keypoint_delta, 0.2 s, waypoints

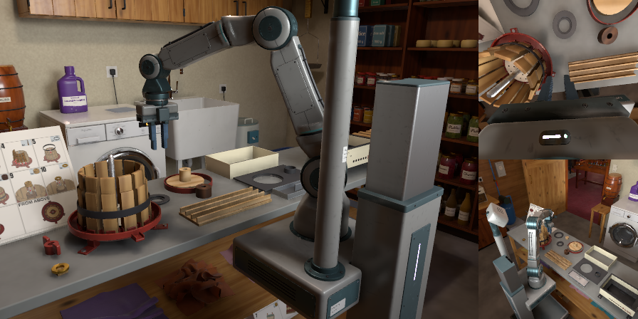R -233 281 1100, 0 100 0, 80 0 59, 22. Base. Camera 1265, 0 28 96, 100 -1 0

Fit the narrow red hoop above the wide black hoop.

R540550570495500510505500490 B500500500
